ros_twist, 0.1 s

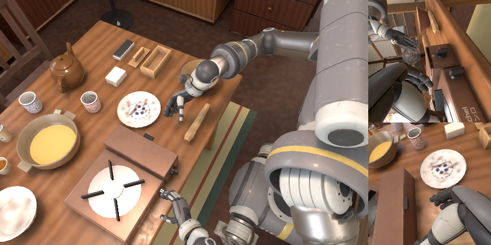R 555 42 163, -12 82 -56, 77 -29 -58, 81, tips 13 -10 103, 18 89 104, 3 90 105, -11 90 102, -24 88 86. L 432 313 105, 79 17 -58, -31 94 -14, 44, tips 12 -11 105, 18 -68 105, 3 -68 105, -10 -68 102, -23 -70 92. Camera 297 447 945, 24 -45 -86, -88 -47 0

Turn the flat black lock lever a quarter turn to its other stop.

right_twist: {linear: {x: 0.026, y: 0.053, z: -0.048}, angular: {x: 0.39, y: 0.22, z: -0.28}}
right_gripper: {position: 0.081}
right_thumb: {thumb_x: 0.000, thumb_y: 0.000, thumb_z: 0.000}
right_index: {index_x: 0.000, index_y: 0.000, index_z: 0.000}
right_middle: {middle_x: 0.000, middle_y: 0.000, middle_z: 0.000}
right_ring: {ring_x: 0.000, ring_y: 0.000, ring_z: 0.000}
right_little: {little_x: 0.000, little_y: 0.000, little_z: 0.000}
left_twist: {linear: {x: -0.061, y: -0.115, z: -0.099}, angular: {x: 0.35, y: -0.31, z: -0.52}}
left_gripper: {position: 0.045}
left_thumb: {thumb_x: 0.000, thumb_y: 0.000, thumb_z: 0.000}
left_index: {index_x: 0.000, index_y: 0.000, index_z: 0.000}
left_middle: {middle_x: 0.000, middle_y: 0.000, middle_z: 0.000}
left_ring: {ring_x: 0.000, ring_y: 0.000, ring_z: 0.000}
left_little: {little_x: 0.000, little_y: 0.000, little_z: 0.000}
